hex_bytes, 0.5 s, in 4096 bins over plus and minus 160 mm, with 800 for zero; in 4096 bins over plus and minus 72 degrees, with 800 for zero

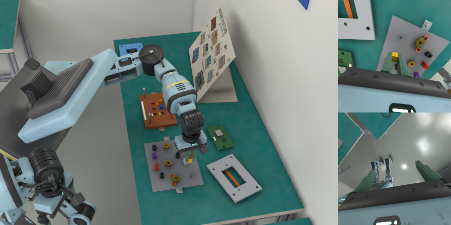R -287 990 620, 0 100 0, -29 0 -96, 110. L 86 1271 1047, 0 100 0, -95 0 -31, 15. Base. Camera 1337, 0 70 72, 100 0 0

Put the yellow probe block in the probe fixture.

80080080080080080000043C81465C8028045DBFFF800800800
